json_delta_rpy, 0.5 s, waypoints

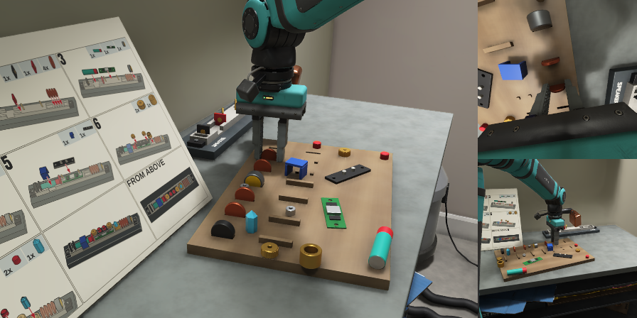R 675 -240 28, 0 0 -100, 92 39 0, 29. Camera 218 395 358, 58 -71 -40, -77 -64 1

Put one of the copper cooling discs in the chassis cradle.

{"arm": {"position": {"x": 0.5, "y": 0.0, "z": 18.9}, "rotation": {"roll": 0.1, "pitch": -0.3, "yaw": 0.0}, "grip": 0.21}}
